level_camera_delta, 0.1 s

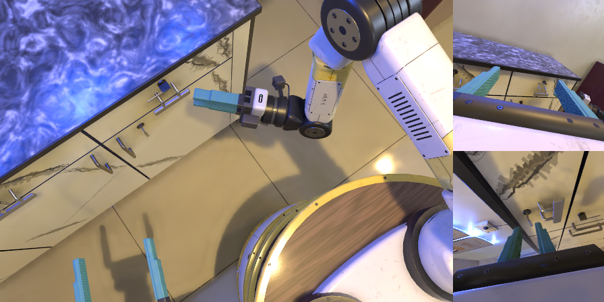R -58 853 293, -99 -4 16, -5 100 -4, 28. L -184 691 -37, -26 10 96, 96 -9 27, 110. Camera 1685, 0 98 20, 100 0 0

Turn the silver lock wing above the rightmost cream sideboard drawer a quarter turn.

R525502495501499501529 L500500500500500500500
